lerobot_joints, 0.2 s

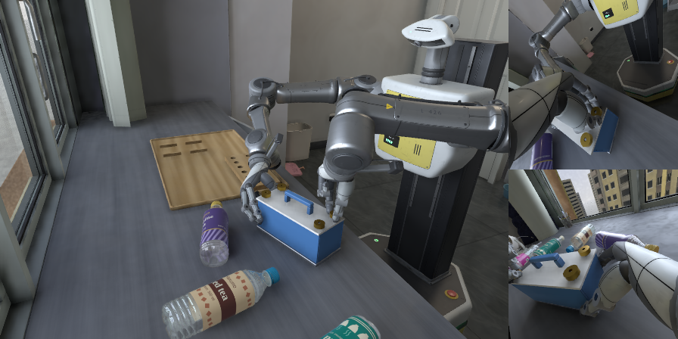R joints 80 49 -92 103 25 -12 132, 673 62 40, -16 80 -58, 98 20 0, 85, tips 10 0 134, 26 105 137, 8 98 136, -11 46 60. L joints 93 64 -78 88 140 -85 -79, 611 222 108, 1 -1 -100, 52 85 0, 15, tips 16 -35 134, 26 -67 136, 7 -66 135, -12 -47 60. Torso joints 481. Base. Camera 1076 702 521, -43 -79 -43, -88 48 0
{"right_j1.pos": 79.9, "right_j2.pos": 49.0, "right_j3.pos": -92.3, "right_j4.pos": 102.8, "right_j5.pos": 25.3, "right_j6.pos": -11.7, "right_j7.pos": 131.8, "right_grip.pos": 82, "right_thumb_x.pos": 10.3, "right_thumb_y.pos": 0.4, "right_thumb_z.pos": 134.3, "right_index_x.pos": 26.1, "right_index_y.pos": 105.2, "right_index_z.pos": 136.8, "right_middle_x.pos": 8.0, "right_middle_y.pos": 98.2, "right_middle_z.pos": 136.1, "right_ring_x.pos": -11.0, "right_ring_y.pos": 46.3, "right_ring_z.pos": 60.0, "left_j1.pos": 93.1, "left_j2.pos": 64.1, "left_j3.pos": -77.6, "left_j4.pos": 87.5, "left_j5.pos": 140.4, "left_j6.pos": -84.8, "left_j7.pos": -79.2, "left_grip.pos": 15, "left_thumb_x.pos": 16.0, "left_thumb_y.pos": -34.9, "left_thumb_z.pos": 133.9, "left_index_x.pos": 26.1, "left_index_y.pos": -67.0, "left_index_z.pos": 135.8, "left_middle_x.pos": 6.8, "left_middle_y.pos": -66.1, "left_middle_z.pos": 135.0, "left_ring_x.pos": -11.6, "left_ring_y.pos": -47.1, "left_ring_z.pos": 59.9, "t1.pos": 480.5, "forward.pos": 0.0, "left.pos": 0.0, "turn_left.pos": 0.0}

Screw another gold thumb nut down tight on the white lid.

{"right_j1.pos": 79.8, "right_j2.pos": 49.0, "right_j3.pos": -92.3, "right_j4.pos": 102.8, "right_j5.pos": 25.2, "right_j6.pos": -11.7, "right_j7.pos": 131.7, "right_grip.pos": 67, "right_thumb_x.pos": 3.3, "right_thumb_y.pos": 32.3, "right_thumb_z.pos": 133.3, "right_index_x.pos": 25.3, "right_index_y.pos": 99.6, "right_index_z.pos": 138.1, "right_middle_x.pos": 7.5, "right_middle_y.pos": 78.4, "right_middle_z.pos": 133.6, "right_ring_x.pos": -11.0, "right_ring_y.pos": 46.4, "right_ring_z.pos": 60.1, "left_j1.pos": 94.0, "left_j2.pos": 56.4, "left_j3.pos": -77.3, "left_j4.pos": 79.8, "left_j5.pos": 139.6, "left_j6.pos": -101.5, "left_j7.pos": -99.1, "left_grip.pos": 0, "left_thumb_x.pos": 16.0, "left_thumb_y.pos": -50.7, "left_thumb_z.pos": 128.9, "left_index_x.pos": 24.2, "left_index_y.pos": -56.5, "left_index_z.pos": 132.5, "left_middle_x.pos": 6.1, "left_middle_y.pos": -60.0, "left_middle_z.pos": 132.0, "left_ring_x.pos": -11.6, "left_ring_y.pos": -47.2, "left_ring_z.pos": 60.0, "t1.pos": 481.7, "forward.pos": 0.0, "left.pos": 0.0, "turn_left.pos": 0.0}
